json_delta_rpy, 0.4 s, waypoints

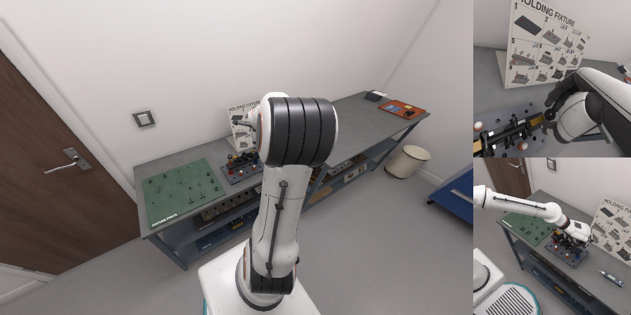R 568 -316 156, -1 1 -100, 68 -73 -2, 30, tips 21 40 176, 34 92 178, 9 92 178, -14 57 94, -30 55 85. Base. Head -28 45. Camera 13 117 745, 63 -34 -70, -47 -88 0

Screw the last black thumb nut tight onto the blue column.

{"arm": {"position": {"x": -1.3, "y": -1.6, "z": 0.6}, "rotation": {"roll": 0.3, "pitch": -0.6, "yaw": 26.7}, "thumb": {"thumb_x": 0.2, "thumb_y": -0.4, "thumb_z": 0.2}, "index": {"index_x": 0.0, "index_y": -0.4, "index_z": -0.1}, "middle": {"middle_x": 0.0, "middle_y": 0.1, "middle_z": 0.0}, "ring": {"ring_x": -0.1, "ring_y": 0.1, "ring_z": 0.2}, "little": {"little_x": 0.4, "little_y": -0.1, "little_z": -0.2}}, "head": {"pan": 0.1, "tilt": 0.0}}
